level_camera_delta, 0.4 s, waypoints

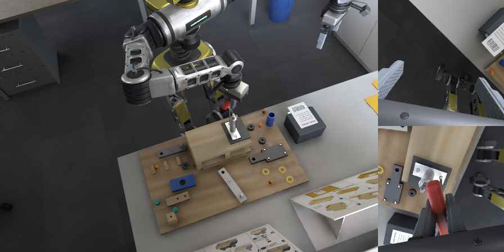R 62 855 627, 0 100 0, -77 0 64, 16. L 448 799 875, 0 100 -1, -66 0 -75, 110. Base. Camera 1109, -9 84 53, 99 10 0

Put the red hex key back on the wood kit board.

R500500500500407500495 L500500500 B500500500
